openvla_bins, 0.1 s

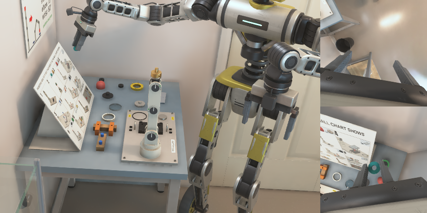R -366 -267 1740, -44 83 35, -50 -55 67, 31. L 290 55 1089, -8 86 51, 83 34 -44, 110. Base. Camera 936, 8 -86 -51

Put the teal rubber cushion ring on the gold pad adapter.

140 129 113 131 119 117 42 128 128 128 128 128 128 255 128 128 128
